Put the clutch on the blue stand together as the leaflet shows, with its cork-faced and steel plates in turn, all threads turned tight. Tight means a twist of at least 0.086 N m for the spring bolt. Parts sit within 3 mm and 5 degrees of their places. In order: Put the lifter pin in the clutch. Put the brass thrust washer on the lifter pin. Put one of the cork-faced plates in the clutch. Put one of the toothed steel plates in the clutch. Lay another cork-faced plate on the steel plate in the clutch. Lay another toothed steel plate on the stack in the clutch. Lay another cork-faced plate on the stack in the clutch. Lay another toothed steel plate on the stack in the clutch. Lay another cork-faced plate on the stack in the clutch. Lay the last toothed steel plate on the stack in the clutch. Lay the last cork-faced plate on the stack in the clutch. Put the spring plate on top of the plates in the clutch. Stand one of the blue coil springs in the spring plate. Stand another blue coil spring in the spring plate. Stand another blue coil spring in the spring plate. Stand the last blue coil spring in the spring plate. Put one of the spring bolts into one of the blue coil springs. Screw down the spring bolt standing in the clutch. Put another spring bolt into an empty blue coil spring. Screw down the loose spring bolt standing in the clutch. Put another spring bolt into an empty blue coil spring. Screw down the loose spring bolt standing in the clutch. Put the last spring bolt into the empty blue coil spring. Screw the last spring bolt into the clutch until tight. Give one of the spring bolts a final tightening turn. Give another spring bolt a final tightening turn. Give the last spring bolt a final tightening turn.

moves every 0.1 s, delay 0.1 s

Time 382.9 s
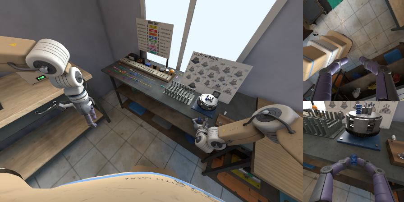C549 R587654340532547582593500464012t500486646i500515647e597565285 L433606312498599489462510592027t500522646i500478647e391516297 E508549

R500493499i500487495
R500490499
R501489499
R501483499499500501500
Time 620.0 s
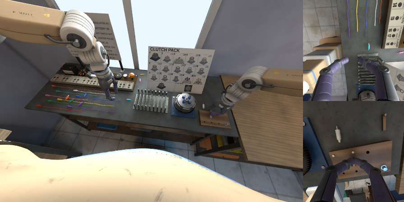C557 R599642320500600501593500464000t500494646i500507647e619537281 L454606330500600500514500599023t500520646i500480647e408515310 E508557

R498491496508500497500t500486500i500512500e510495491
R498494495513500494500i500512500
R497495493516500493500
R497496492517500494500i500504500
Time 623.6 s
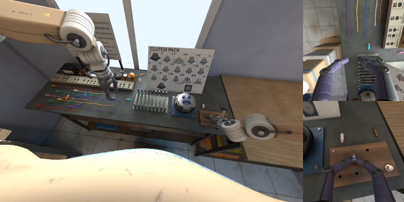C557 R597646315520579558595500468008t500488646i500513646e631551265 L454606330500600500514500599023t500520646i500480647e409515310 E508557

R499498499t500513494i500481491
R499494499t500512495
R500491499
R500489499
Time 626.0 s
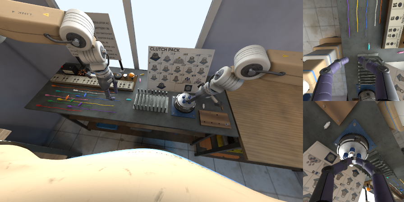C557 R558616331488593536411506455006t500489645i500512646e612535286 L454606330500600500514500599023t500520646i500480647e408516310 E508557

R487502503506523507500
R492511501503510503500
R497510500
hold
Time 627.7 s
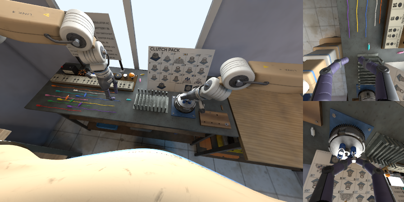C557 R554620333488589545402495482006t500489645i500512646e611540286 L454606330500600500514500599023t500520646i500480647e409516310 E508557

R500506499
R500506499
R500503499
hold
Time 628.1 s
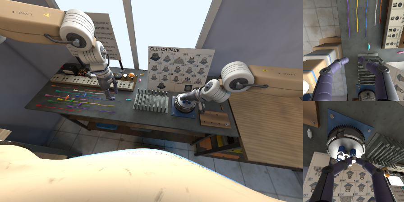C557 R554622333487589545402494482007t500489645i500512646e612542286 L454606330500600500514500599023t500520646i500480647e409516310 E508557

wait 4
R501499498
hold
hold
Rt500506498i500490496
Rt500499500i500499500
Rt500498500i500502500
Rt500497500i500502500
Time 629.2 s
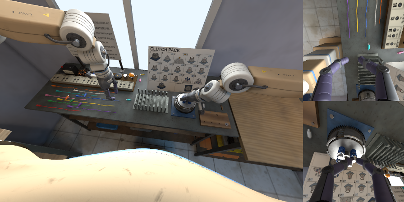C557 R554623333487588545402495482010t500488646i500514647e612543286 L454606330500600500514500599023t500520646i500480647e409516310 E508557

hold
hold
R500492499
R500481499i500500499
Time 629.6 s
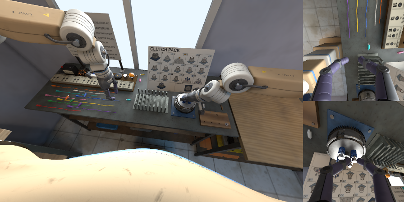C557 R554622333487588545402494482013t500486646i500516647e612542286 L454606330500600500514500599023t500520646i500480647e408516310 E508557

R500478500498492497500
R500485500496476493500t500499500
R500492500494463489500t500498500i500501500
R500496501493456486500e488481508
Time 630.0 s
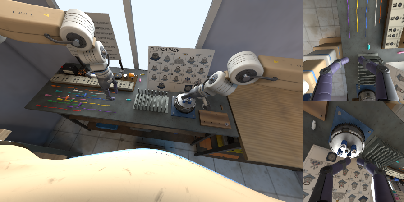C557 R554616334483592535412502453014t500485646i500515646e612536286 L454606330500600500514500599023t500520646i500480647e409516310 E508557

R499497501492453485500
R499497501492450485500i500500501
R499498500492450485500
R499499500492451485500
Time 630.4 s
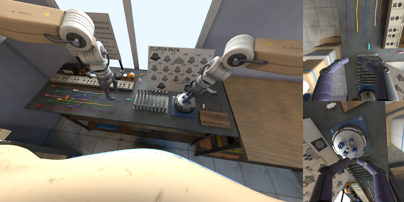C557 R554615334485598515458508410016t500484646i500516646e605529290 L454606330500600500514500599023t500520646i500480647e409516310 E508557

R499499500494452486500
R499499500496451489500
R499499499498450493500
R500499499499448497500
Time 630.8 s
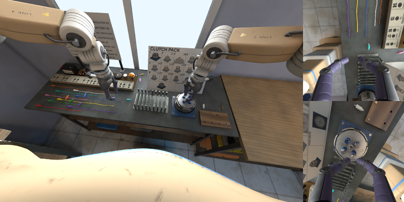C557 R554616334499600500538501407015t500484646i500516647e587523295 L454606330500600500514500599023t500520646i500480647e409516310 E508557

R501499499500448499500e489488500
R501500499501448500500
R501500498501450500500
R501500498500450500500e496497500
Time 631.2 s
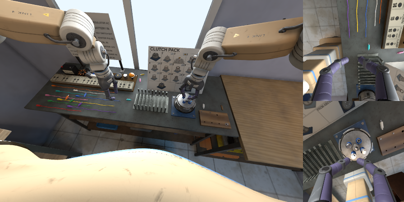C557 R554616334500600500591500459015t500484646i500516647e583518295 L454606330500600500514500599023t500520646i500480647e409516310 E508557

R500500499500455500500
R500500499500463500500e499504501
R501504498501474500500
R501511498500486500500
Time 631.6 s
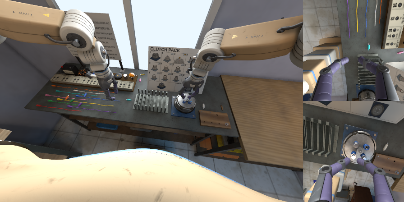C557 R554618334500600500599500513015t500484646i500516647e583519295 L454606330500600500514500599023t500520646i500480647e409516310 E508557

R501511498
hold
R500500499501500501500
hold
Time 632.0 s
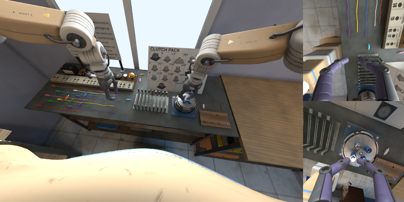C557 R553621334500600500599500517015t500484646i500516647e583521296 L454606330500600500514500599023t500520646i500480647e409516310 E508557

hold
R501502498500495500500e499506501
R500505499500491500500t500504501i500494500e499512502
R500503499500493500500
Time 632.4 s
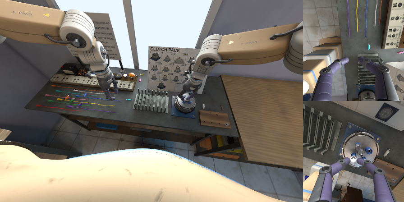C557 R553621334500600500598500522015t500484646i500516647e583521296 L454606330500600500514500599023t500520646i500480647e409516310 E508557

R501500499500497500500t500505500i500494500
Rt500502499i500498499
R500499498t500513494i500482491
Rt500523487i500467479
R500499498500504500500t500531481i500457469
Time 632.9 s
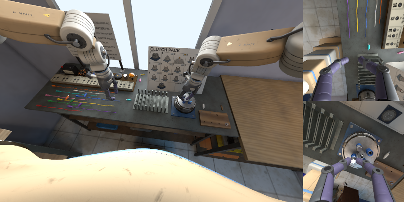C557 R553622334500600500596500526007t500488646i500512647e583524296 L454607330500600500514500599023t500520646i500480647e409516310 E508557

R500499498500524500500i500458470
R500499498500545500500t500529482
R500499498500555500500
R500499498500558501500
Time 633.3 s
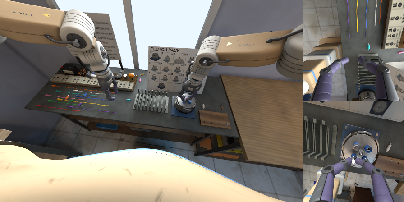C557 R553623334500600500599500483005t500489645i500511646e584527296 L454607330500600500514500599023t500520646i500480647e409516310 E508557

R500499498500558501500
R500499498500557501500
R500499498500558500500e498505500
R499499499500558500500e496501502
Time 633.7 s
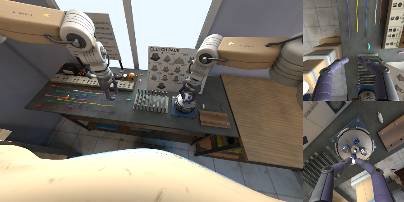C557 R553623334500600500552500414005t500489645i500511646e585531296 L454607330500600500514500599023t500520646i500480647e408516310 E508557

R499499499500558500500e497502501
R499498499501559501500e499502500 Le502498500
R499499499501558500500e498500501
R499499499501558500500e497500499
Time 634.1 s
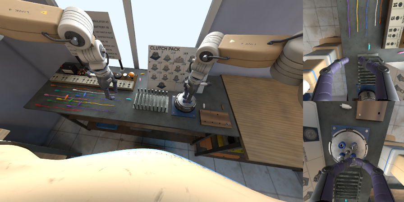C557 R553622334500600500470500405005t500489645i500511646e585530296 L454606330500600500514500599023t500520646i500480647e409515310 E508557

R499499499501559500500e498501501
R499499500501559500500e497501501
R499499500500557500500e498501500
R499499500500557500500e497502501
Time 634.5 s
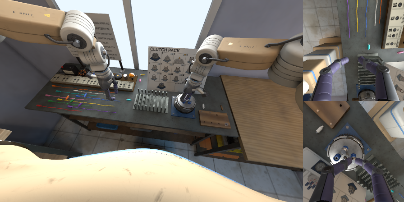C557 R553622334500600500408500461005t500489645i500511646e585531297 L454606330500600500514500599023t500520646i500480647e409516310 E508557

R500498500501557500500e498502500
R500499500501557500500e499502501
R500499500501557500500e498501500
R500498500500557500500e497500502
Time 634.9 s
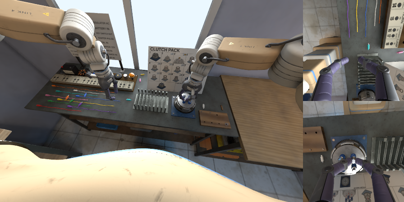C557 R553623334499600500410500543005t500489645i500511646e586531297 L454607330500600500514500599023t500520646i500480647e409515310 E508557

R500499500500559500500e497500502
R501499500500558500500e497502502
R501498500500557500500 Le501502501
R501499500500553500500t500522488i500467480
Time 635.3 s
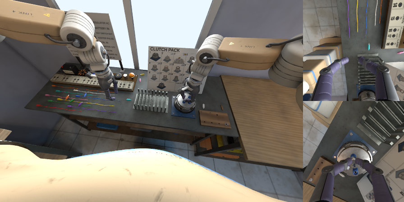C557 R553624334499600500474500597005t500489645i500511646e586534297 L454607330500600500514500599023t500520646i500480647e409516311 E508557

R501498499500534500500t500508497i500488495e498503502
Rt500499500i500501500
R501498499t500497500i500503500
R501498499500500500500i500503500
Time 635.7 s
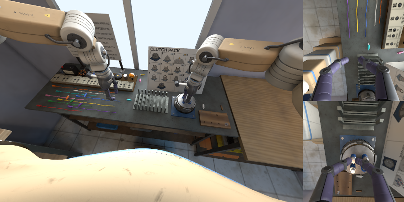C557 R553623334500600500514500599009t500486646i500512646e586533296 L454607330500600500514500599023t500520646i500480647e409516310 E508557

hold
R500498498500496500500
R500497498500476500500e495491501
R501496498500454500500
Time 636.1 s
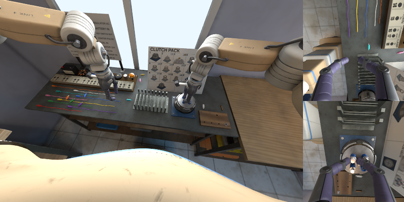C557 R553623334500600500508500600012t500485646i500514646e586532296 L454607330500600500514500599023t500520646i500480647e409516310 E508557

R501496498500443500500
R501497498500441500500
R500499498500442500500
R500499499501441500500i500501500
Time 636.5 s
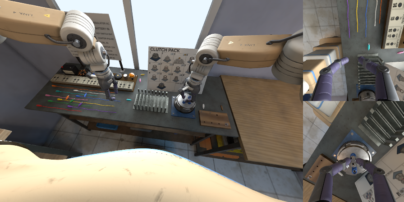C557 R553622334500600500432500573012t500485646i500514646e584527296 L454607330500600500514500599023t500520646i500480647e409516310 E508557

R501499499501441500500t500499500
R501498498500442500500
R501498498500442500500i500501500e494495500
R501499498500442500500e498500500
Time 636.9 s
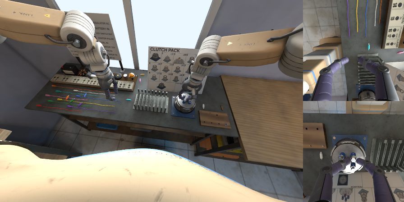C557 R553622334500600500400500494014t500484646i500515646e583523296 L454607330500600500514500599023t500520646i500480647e409516310 E508557

R501499499500442500500e498501500
R501498499500441500500e498503501
R500498498500442500500
R500499498500442500500e498502501
